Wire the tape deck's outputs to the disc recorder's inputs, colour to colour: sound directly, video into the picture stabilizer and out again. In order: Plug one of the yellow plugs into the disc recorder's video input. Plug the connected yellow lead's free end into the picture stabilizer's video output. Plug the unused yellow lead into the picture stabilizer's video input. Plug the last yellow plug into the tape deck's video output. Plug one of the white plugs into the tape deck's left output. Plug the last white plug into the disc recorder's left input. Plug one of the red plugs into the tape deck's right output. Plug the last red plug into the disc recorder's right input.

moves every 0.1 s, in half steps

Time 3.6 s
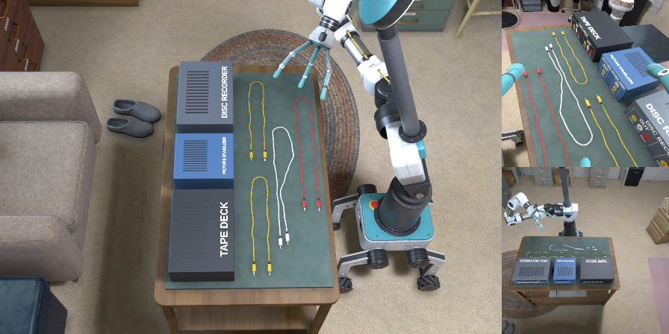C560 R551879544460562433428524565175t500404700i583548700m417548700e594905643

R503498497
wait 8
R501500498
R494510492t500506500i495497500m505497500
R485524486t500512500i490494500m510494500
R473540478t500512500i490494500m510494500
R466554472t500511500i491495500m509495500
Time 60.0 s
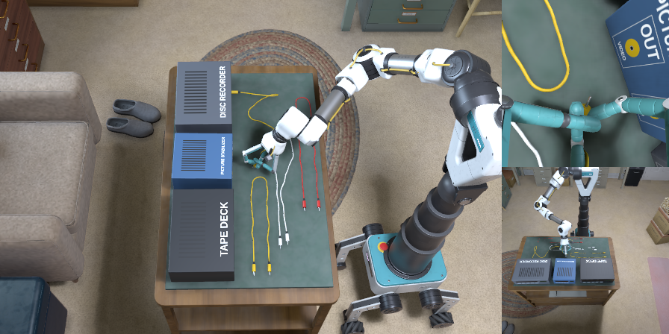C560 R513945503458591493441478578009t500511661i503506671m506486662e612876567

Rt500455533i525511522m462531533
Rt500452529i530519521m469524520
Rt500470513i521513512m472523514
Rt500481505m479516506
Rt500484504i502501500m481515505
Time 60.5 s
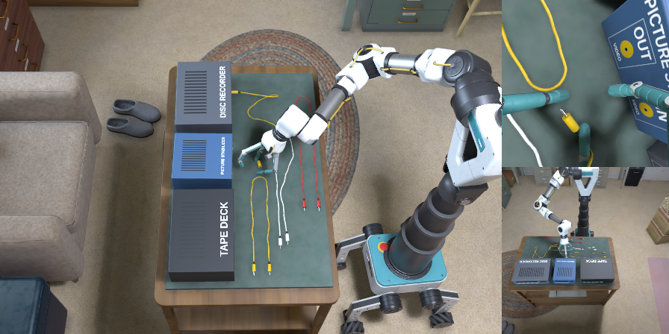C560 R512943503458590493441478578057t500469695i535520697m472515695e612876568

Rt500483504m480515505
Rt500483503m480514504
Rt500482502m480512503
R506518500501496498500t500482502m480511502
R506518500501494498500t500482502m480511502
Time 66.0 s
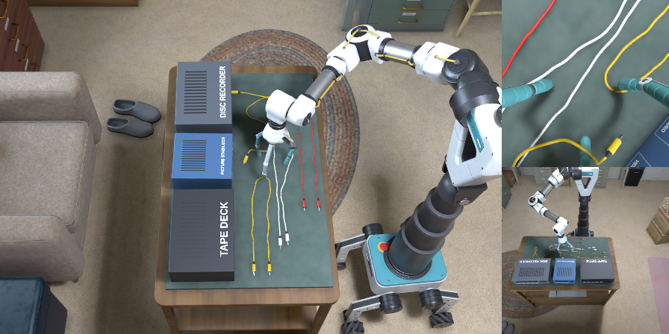C560 R528939504494598484402491484099t500444699i549528700m451528700e604859573

hold
hold
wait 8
R515496498
R528494497
R540494498
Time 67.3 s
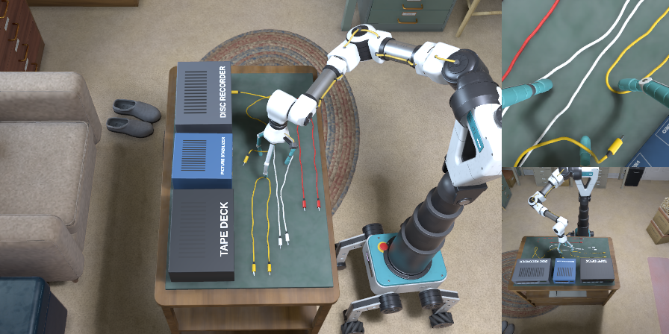C560 R530939504494599484402491484100t500444699i549528700m451528700e604859574

R543492501498500499500
R537490508497500497500
R527484516493500494500
R513480520490500491500
R504478524487500488500
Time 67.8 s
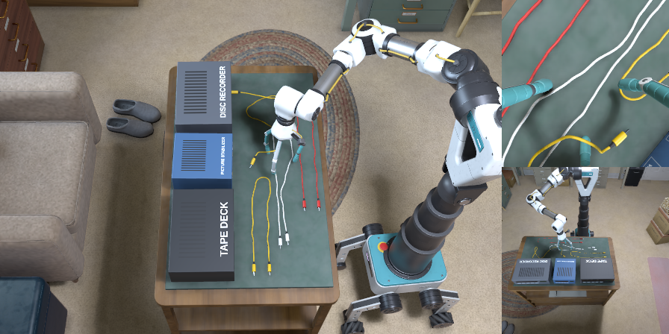C560 R536937506496598481401493484100t500444699i549528700m451528700e609857579

R495478526485500488500
R493476525485500488500
R493476527487500488500
R495476526487500488500
R495478526487500488500
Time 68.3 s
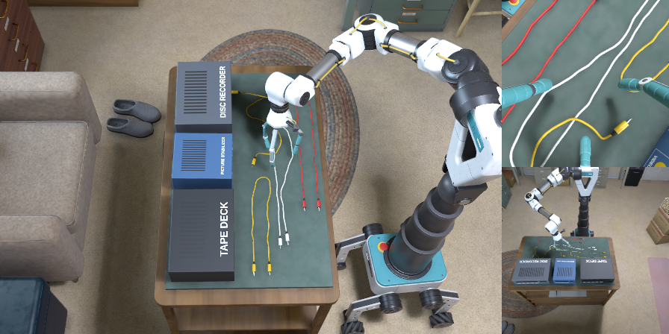C560 R535932511505596471401500485100t500444699i549528700m451528700e609854581

R494480521488500491500
R498486514491500494500
hold
R502494501
hold
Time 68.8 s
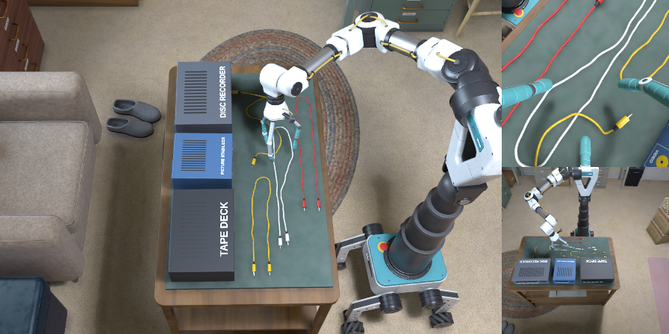C560 R535930513509593465401504485100t500444699i549528700m451528700e609853582

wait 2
R501498498t500506500i495497500m505497500
Rt500511500i491495500m510495500
R498500499t500512500i490494500m510494500
R496500499499498502500t500512489i490494491m510494490
R494500500499498504500t500512477i490494479m510494478
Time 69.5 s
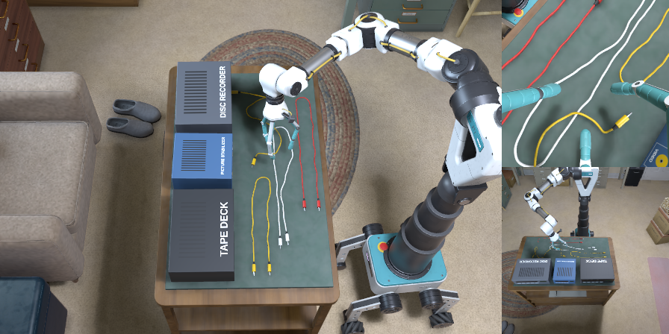C560 R534930513509593465401504485071t500458696i537521697m464521697e609853581

R492500500501498504500t500512471i490494470m510494470
R490502499501498504500t500511480i491495478m509495479
R487504501500500506500t500511492i491495490m509495491e496496499
R485504500500500506500t500510499i491495498m508495498
R485504502500500506500t500505500i495497500m505497500
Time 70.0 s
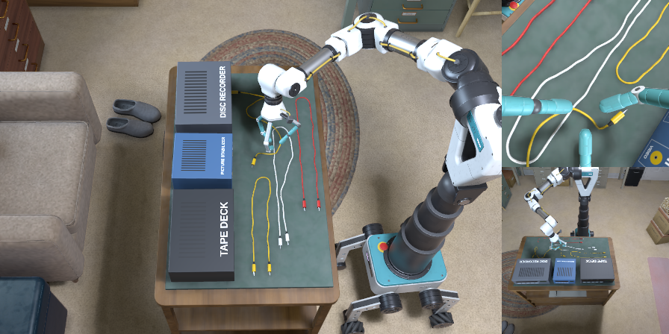C560 R532931514506594465401501483035t500477668i521512668m479512668e609853581

R483504502500498508500t500504500i496497500m505498500
R482506504500498508500t500503499i497499499m503499499
R481506503500498508500t500502500i498499500m502499500
R481506503500498508500
R479506502498498508500
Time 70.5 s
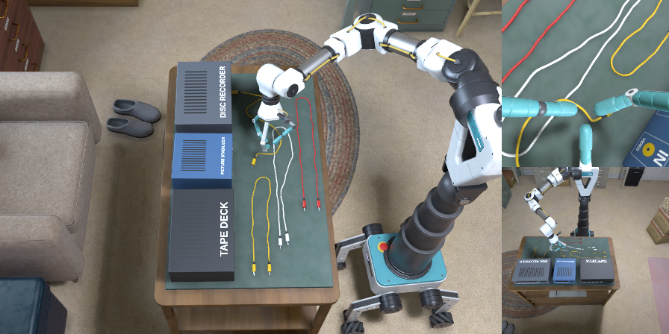C560 R527933515502594465402495482022t500483667i515509667m485509667e608853580

R479508502500498508500
R478508504500498508500
R479506502499498510500
R479506502499498510500
R481506503
